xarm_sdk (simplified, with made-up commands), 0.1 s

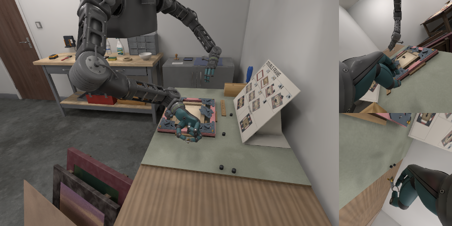R 453 -348 945, 26 -92 -29, 91 33 -23, 8, tips 17 30 107, 18 62 108, 7 45 63, -10 43 56. L 347 261 957, 5 -40 -92, -12 91 -40, 18, tips 15 -30 125, 23 -63 125, 7 -63 125, -10 -40 66. Base. Camera 646 -840 1392, -41 75 -52, 89 45 -5
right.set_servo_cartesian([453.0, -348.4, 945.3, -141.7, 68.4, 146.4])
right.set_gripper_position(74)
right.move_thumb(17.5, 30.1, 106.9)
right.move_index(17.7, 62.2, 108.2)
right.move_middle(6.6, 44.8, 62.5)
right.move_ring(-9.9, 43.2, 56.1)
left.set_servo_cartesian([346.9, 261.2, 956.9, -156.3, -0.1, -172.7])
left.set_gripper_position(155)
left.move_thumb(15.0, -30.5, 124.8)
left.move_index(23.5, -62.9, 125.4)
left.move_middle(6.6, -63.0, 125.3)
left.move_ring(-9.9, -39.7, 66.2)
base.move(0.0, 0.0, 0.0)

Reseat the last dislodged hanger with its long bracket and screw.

right.set_servo_cartesian([453.0, -348.3, 945.3, -141.7, 68.4, 146.3])
right.set_gripper_position(0)
right.move_thumb(17.6, 34.0, 105.1)
right.move_index(18.1, 58.0, 106.3)
right.move_middle(6.6, 44.8, 62.6)
right.move_ring(-9.8, 42.5, 55.8)
left.set_servo_cartesian([354.0, 240.1, 964.7, -157.7, -0.4, -176.2])
left.set_gripper_position(224)
left.move_thumb(15.0, -26.5, 124.8)
left.move_index(23.5, -66.9, 125.4)
left.move_middle(6.6, -67.0, 125.3)
left.move_ring(-9.9, -39.8, 65.7)
base.move(0.0, 0.2, 0.0)
